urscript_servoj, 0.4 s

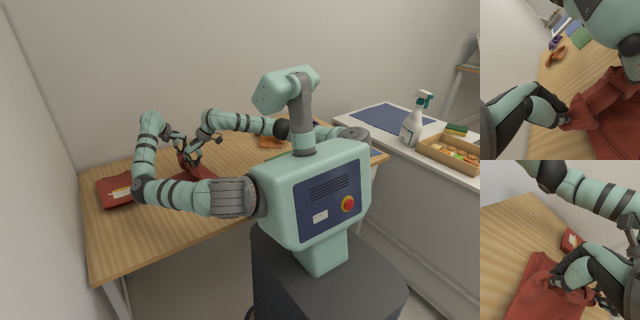R joints 98 10 -51 76 97 -86 27, 495 202 910, -1 0 -100, 21 98 -1, 0, tips 10 28 104, 17 38 104, 4 41 105. L joints 73 53 -24 80 125 -106 -4, 619 213 911, 0 -1 -100, -31 95 -1, 0, tips 12 -31 105, 18 -42 105, 6 -44 106. Torso joints 132. Base. Camera -401 466 1523, 74 -39 -55, -48 -87 -4
servoj([1.7129, 0.1783, -0.8963, 1.3179, 1.6990, -1.5000, 0.4654]) # right
rq_move(255) # right
set_thumb([0.010, 0.028, 0.104]) # right
set_index([0.017, 0.038, 0.104]) # right
set_middle([0.004, 0.041, 0.105]) # right
servoj([1.2749, 0.9286, -0.4250, 1.3889, 2.1754, -1.8467, -0.0764]) # left
rq_move(255) # left
set_thumb([0.012, -0.031, 0.105]) # left
set_index([0.018, -0.042, 0.105]) # left
set_middle([0.006, -0.044, 0.106]) # left
set_torso([0.132])
set_base([0.000, 0.000, 0.0000])

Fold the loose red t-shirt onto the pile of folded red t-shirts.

servoj([1.7002, 0.0704, -0.9317, 1.2014, 1.5987, -1.4157, 0.4338]) # right
set_thumb([0.017, 0.064, 0.086]) # right
set_index([0.015, 0.017, 0.091]) # right
set_middle([0.004, 0.028, 0.098]) # right
servoj([1.1796, 0.9561, -0.3834, 1.3717, 2.1690, -1.8302, -0.1825]) # left
set_thumb([0.018, -0.067, 0.085]) # left
set_index([0.015, -0.020, 0.093]) # left
set_middle([0.004, -0.031, 0.098]) # left
